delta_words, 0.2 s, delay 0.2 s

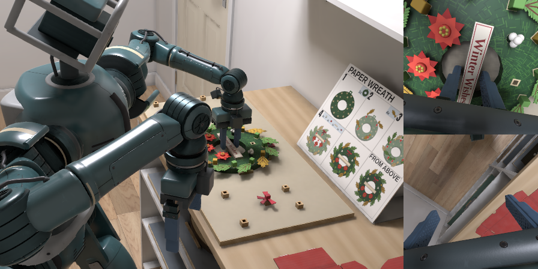R -10 628 790, 0 100 0, 30 0 96, 110. L 113 894 1508, 0 100 0, 94 0 35, 32. Base. Camera 1778, 2 50 87, 100 -3 0

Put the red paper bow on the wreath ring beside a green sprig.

L up 10 open 6 B500500500
